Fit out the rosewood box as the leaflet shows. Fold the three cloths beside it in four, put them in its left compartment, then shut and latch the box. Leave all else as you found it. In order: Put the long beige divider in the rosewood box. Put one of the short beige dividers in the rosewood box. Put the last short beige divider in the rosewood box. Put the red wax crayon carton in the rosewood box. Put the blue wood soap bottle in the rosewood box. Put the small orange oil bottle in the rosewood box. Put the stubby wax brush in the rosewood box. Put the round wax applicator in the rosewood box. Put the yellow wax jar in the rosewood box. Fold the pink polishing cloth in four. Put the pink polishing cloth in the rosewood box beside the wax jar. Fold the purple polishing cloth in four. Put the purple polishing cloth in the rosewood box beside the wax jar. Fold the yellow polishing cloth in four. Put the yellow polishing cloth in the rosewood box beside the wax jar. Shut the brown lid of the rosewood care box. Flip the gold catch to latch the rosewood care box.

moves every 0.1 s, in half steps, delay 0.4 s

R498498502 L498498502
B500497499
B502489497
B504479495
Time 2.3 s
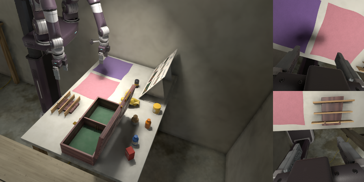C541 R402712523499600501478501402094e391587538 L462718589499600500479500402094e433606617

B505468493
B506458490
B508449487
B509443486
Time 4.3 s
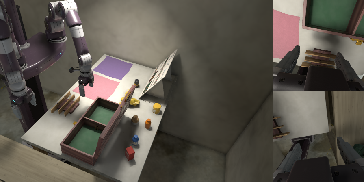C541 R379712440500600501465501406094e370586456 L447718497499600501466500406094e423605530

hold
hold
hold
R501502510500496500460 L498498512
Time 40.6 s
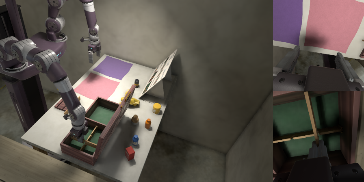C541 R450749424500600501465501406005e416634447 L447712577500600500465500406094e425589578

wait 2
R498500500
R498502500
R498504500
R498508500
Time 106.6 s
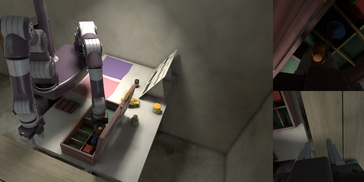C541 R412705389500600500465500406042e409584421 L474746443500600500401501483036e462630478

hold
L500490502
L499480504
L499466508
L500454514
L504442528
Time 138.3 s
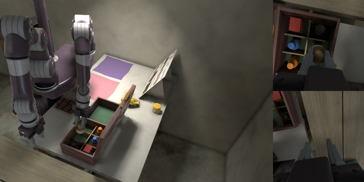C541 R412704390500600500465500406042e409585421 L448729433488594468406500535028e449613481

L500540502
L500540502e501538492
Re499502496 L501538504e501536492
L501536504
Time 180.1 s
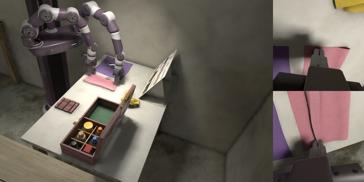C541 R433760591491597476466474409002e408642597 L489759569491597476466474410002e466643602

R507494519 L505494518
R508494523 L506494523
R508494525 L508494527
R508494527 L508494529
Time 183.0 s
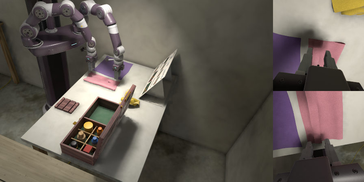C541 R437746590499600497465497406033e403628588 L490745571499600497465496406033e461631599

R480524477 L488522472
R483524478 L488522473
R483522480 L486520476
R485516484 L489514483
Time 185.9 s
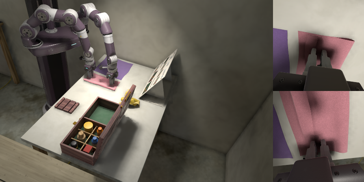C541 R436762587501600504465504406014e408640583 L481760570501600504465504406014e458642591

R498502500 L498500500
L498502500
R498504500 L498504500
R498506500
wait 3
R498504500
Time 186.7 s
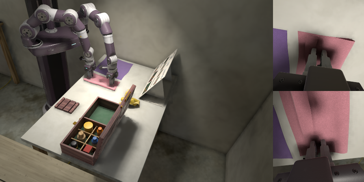C541 R436762587501600504465504406014e409640583 L481760570501600504465504406014e459642590

R498502500
L498502500
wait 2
R498502502502500500516 L498502502500500498516
R501502504 L499502504
R501502506 L499502506
R501502508500500498500 L500502510
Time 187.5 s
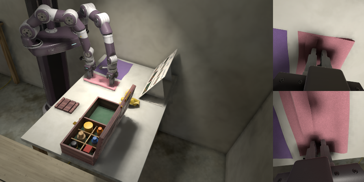C541 R436762587501600504465504406014e409640583 L481760570501600504465504406014e459642591

R500502510 L501502510
R499502508 L501502510
hold
hold
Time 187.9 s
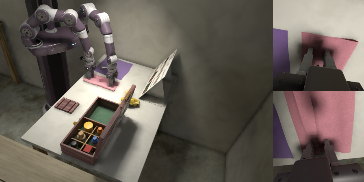C541 R436762588501600504465504406030e409640583 L481760570502600503465504406030e459642591

hold
hold
R498500502500500500500 L496500503
R498496500498500500500 L496496503500500500500
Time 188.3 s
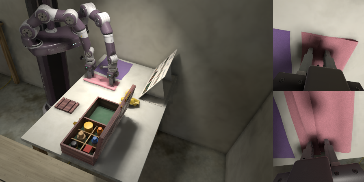C541 R437762589502600504465504406030e409640584 L482760571502600503465503406030e459641592

R498494500 L498494500498500502500
R498490500496500501500 L498490498496500503500
R498490498 L498488498
R498490498496500501500 L498490498498500500500
hold
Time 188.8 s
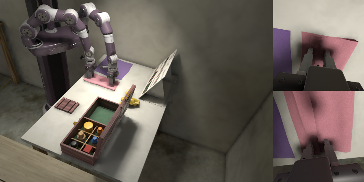C541 R437761589501600503465503406030e409640585 L482760572501600503465503406030e459641592

hold
hold
hold
hold
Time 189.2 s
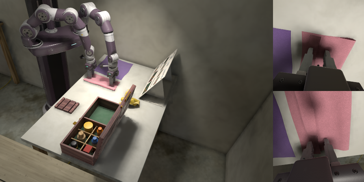C541 R437760588501600500465501406030e408638585 L482759571500600501465501406030e459640593

hold
R496500499
hold
R496498501
hold
R498498500500500500516 L496498501500500500516
R495498495 L495496495
R494494487 L494494489
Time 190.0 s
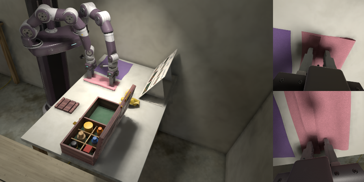C541 R436760588500600500465500406030e408638585 L482759571500600501465501406030e459640593

R491492479 L491492483
R489492477 L489490481
R489496481 L491494483
R492502487 L494500489
R495508493 L495508495
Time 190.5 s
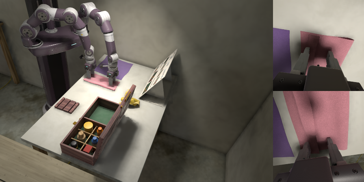C541 R436759587500600500465500406046e408638585 L481758570500600501465501406046e459639592

R497510496 L498510498
R498510498 L498510498
R498508500 L498508500
R498508500 L498506500
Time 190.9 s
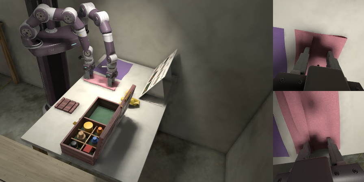C541 R434759583500600501465501406046e408637582 L480758567500600501465501406046e457640590

R498508500 L498506500
R498506500 L498506500
R498508500 L498508500
hold
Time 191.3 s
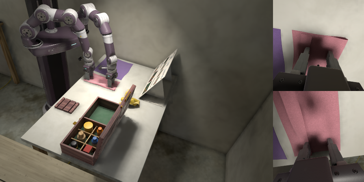C541 R434761583500600500465501406046e408639582 L480760567500600501465501406046e458642590

hold
R498508500500500500510 L498508500498500500510
R498508502 L498508502
R499508504 L499508504
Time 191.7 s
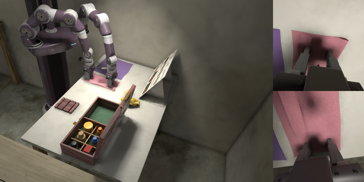C541 R434762583500600500465500406046e409640582 L480760567500600501465501406046e458642590

R499508504 L501508506
R499508506 L499508508500500500500
L499508508
hold
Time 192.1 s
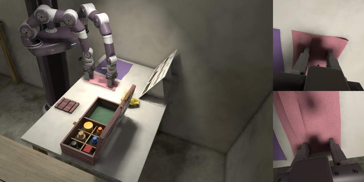C541 R435762583500600500465500406055e409640582 L480760567500600500465500406046e458642590

hold
R498508502
hold
R499508504500500500515 L499508504500502500515
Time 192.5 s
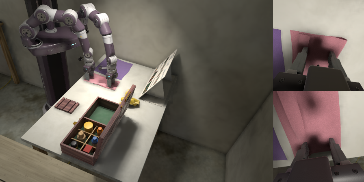C541 R435762583500600500465500406055e409640582 L480760567500600501465501406055e458642590

L499508506
R499508506 L499508508
R499508506 L500508510
R501508508 L500508512
R501508508 L500508512
R499508508 L499508508
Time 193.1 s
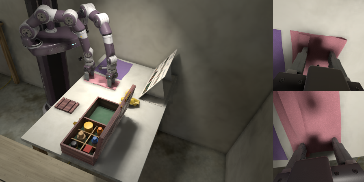C541 R435762584500600500466500406070e409640582 L480760567501600501465501406056e458642590

R499508504 L499508506
hold
hold
hold
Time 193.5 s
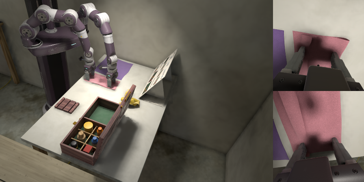C541 R435762585500600500466500406070e409640583 L481760569501600501465501406069e459642591

R498502502 L499504504
R498498502 L498498502
R498492500 L496492503
R496484499 L496486499498500500500
R493478495 L495480493
R491478491 L498476486
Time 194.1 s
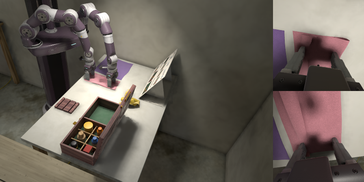C541 R435762585500600500466500406070e409640583 L481760569500600501465501406070e459642591

R490478487 L499476482
R487478482 L500478476
R485482478 L500482472
R480492477 L500490470
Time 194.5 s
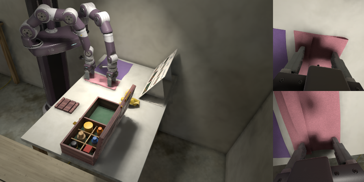C541 R435759585500600500466500406070e408637583 L481758568500600500465500406070e458640591

R485496478 L498496472
R487498482 L498498476
R492498489
R495500497
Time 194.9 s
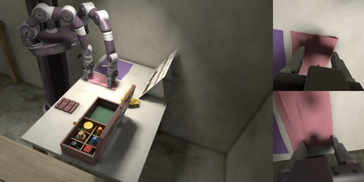C541 R433755582500600501466501406070e406633581 L481754564500600500465500406070e457638590

hold
hold
R498504500498500500460 L498504498500498500460
R498508498500500500460 L497508496500498500460
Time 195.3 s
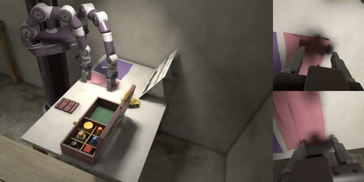C541 R431755578500600501465501406070e405632578 L481753559500600500465500406070e456639588

R497514496500502500462 L495514497500500500466
R497516496 L497516496
R496516499 L495516497
R496514499 L495514497
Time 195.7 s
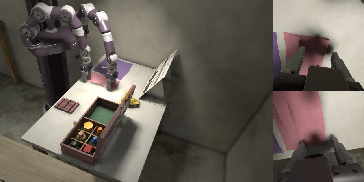C541 R431755578500600500466500406066e405632578 L481754559500600500465500406062e456639588

R496512499 L498510498
R498510500 L498508500
R500508500 L496512503
R500508500 L496514503
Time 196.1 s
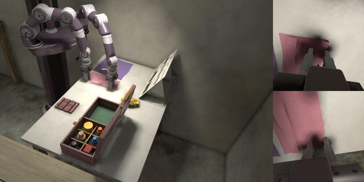C541 R430758577500600500465500406028e406635578 L481757558500600500465500406028e456642587

R498508500 L498506500
R496506501 L498502500
L498502500
hold
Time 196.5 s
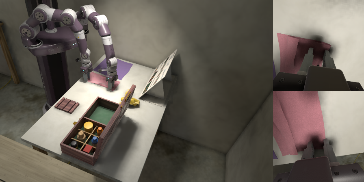C541 R430761577500600500465500406028e407637577 L481760558500600500465500406028e456644586

hold
R498502502500500500497 L498502502500500500497
R499502506 L499502506500500500508
R499502508500500500497 L501502508500500500508
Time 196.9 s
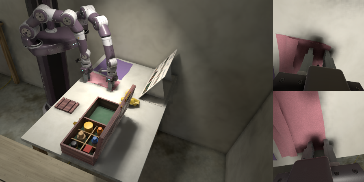C541 R430762577500600500465500406028e408638577 L481760558500600500465500406028e457645586

R499502508 L501502508
R501502506500500500497 L501502508500500500497
R501502506 L500502510
R501502506500500500497 L500502510500500500497
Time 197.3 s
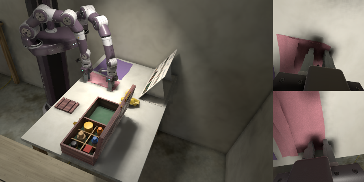C541 R431762578500600500465500406022e408638578 L481760558500600500465500406026e457645586

R501502508 L501502508
R501502506500498500497 L501502506500500500497
hold
R498502500500500498497 L498502502500500500497
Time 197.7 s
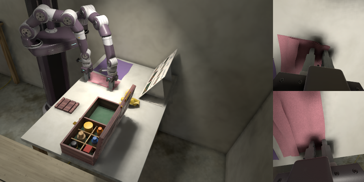C541 R431762579500600500465500406017e408638579 L481760559500600500465500406019e457645587

hold
R498502500500500500497 L496502501500500500497
hold
R498502500500500500497 L498502500500500500497
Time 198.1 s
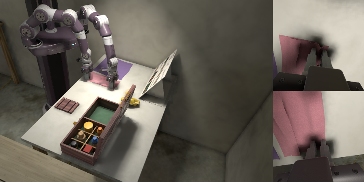C541 R431762579500600500465500406011e408639579 L482760560500600500465500406014e458645588

hold
L498502500500500500497
hold
hold
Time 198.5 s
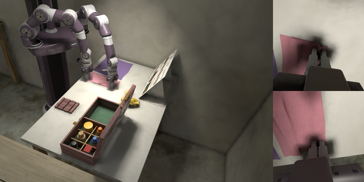C541 R431762579500600500465500406000e408639579 L482760560500600500465500406006e458644588

hold
hold
L498502500500500500506
hold
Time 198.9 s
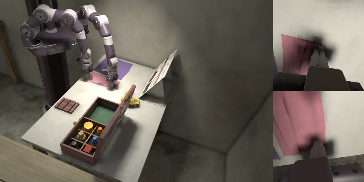C541 R431762579500600500465500406000e408639579 L482760560500600500465500406003e458644588

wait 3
R498496500
R498492500
R498488500
R498486500
R498490500
hold
hold
R502496502500500500538
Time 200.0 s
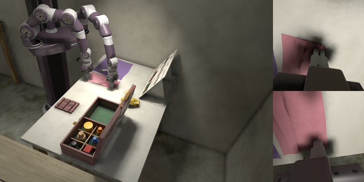C541 R431761579500600500465500406000e407637579 L482760560500600500465500406003e458644588

R505496503
R507496503
R507496503
R505500503
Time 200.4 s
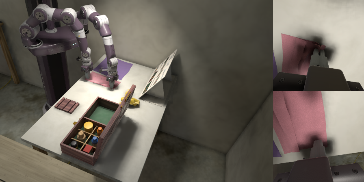C541 R431760579500600500465500406000e407636579 L482760560500600500465500406003e458644588

R500504502
R500508500
R500508500
R498510500
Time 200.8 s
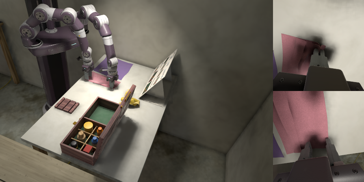C541 R433759580500600500465500406038e407636580 L482760560500600500465500406003e458644588

R498510500
R498508500
R498506500
hold
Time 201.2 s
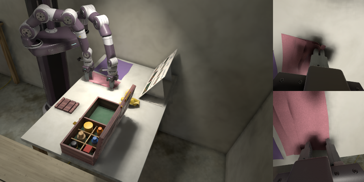C541 R433761580500600500465500406038e408638580 L482760560500600500465500406003e458644588

hold
R500504502500500500497
R501504504500500500508
hold
R499504504500500498497
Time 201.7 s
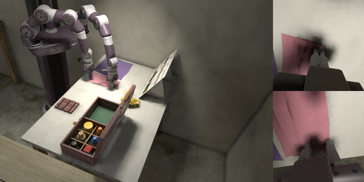C541 R433762580500600500465500406038e408639580 L482760560500600499465500406003e458644588

R499504506
R499504506500500500497
R501504506
R501504506500500500497
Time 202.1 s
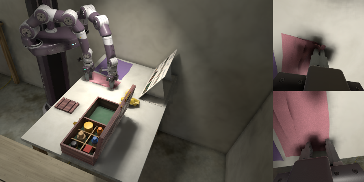C541 R433762581500600500465500406035e409639580 L482760560500600500465500406003e458645588

hold
R499504504500500498497
R499504506
R499504506500500500497
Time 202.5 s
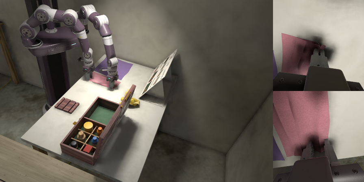C541 R434762582500600500465500406027e409639581 L482760560500600500465500406003e458645588

hold
R498504502500500500497
hold
R498504500500500500497
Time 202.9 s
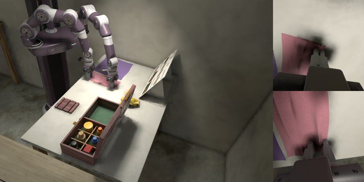C541 R434762583500600500465500406022e409639582 L482760560500600500465500406003e458645588

hold
R496504501500500500497
hold
R496504501500500500496
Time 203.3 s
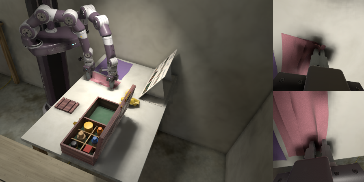C541 R434762583500600500465500406016e409640582 L482760560500600500465500406003e458645588

hold
R496504501500500500497
hold
R498504500500500500497
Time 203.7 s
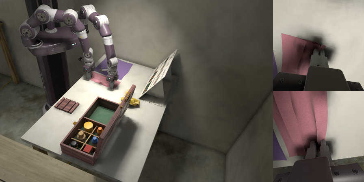C541 R434762583500600500465500406010e409640582 L482760560500600500465500406003e458645588

hold
hold
R496504501
hold
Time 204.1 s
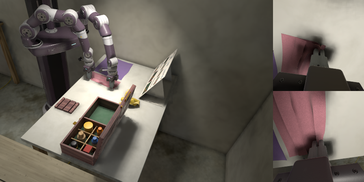C541 R434762583500600500465500406002e409640582 L482760560500600500465500406003e458644588

R496504501500500498506
hold
R498500500500500500500 L498498502
R498494500 L498492502
R498482500 L498482502
R498472502 L499472504
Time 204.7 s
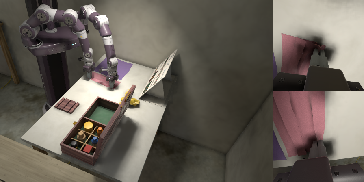C541 R434762583500600500465500406002e409639582 L482760560500600500465500406003e458644588

R499466504 L501466508
R499464506 L502462512
R501460508 L504458516
R504456512 L505456519
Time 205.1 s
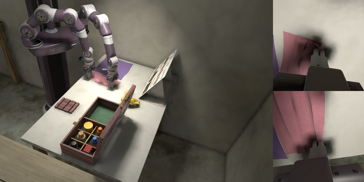C541 R435760583500600500465500406002e408638582 L482758561500600499465499406003e457643588

R504454514 L508454523
R504452514 L506452523
R502452514 L505452521
R502452512 L505452518
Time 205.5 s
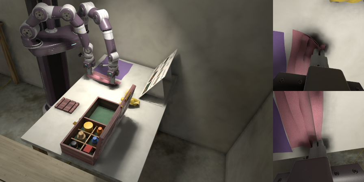C541 R435752584500600500465500406002e406632583 L483750563500600499465499406003e457636591

R501452508 L504450516
R501452506 L502452514
R499462506 L501460510
R499474504 L499472506
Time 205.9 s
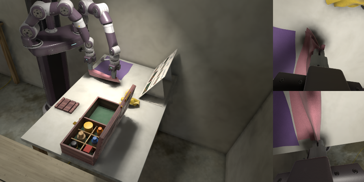C541 R436742587500600500465500406002e402625584 L484741568500600499465499406003e456628596

R498486502
L498496500
L498498500502500500500
hold
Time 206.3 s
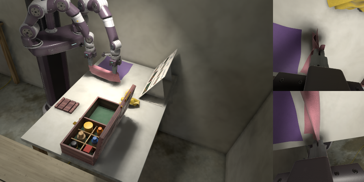C541 R437734589500600500465500406002e398618585 L485732571500600499465499406003e454621600

hold
hold
hold
hold
